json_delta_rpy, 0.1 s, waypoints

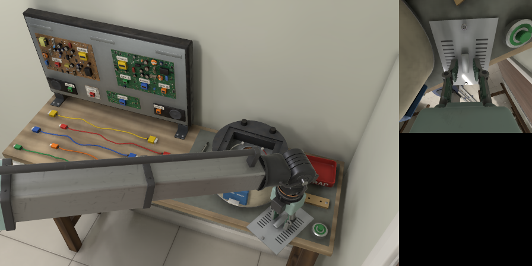R 596 -708 22, 0 0 -100, -45 -89 0, 32. Base. Camera -15 -709 986, 63 25 -73, 37 -93 0

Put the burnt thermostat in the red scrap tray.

{"arm": {"position": {"x": 0.0, "y": 0.0, "z": 34.0}, "rotation": {"roll": 0.0, "pitch": 0.0, "yaw": -0.2}}, "base": {"forward": -0.2, "left": -0.1, "turn_left": 0.0}}
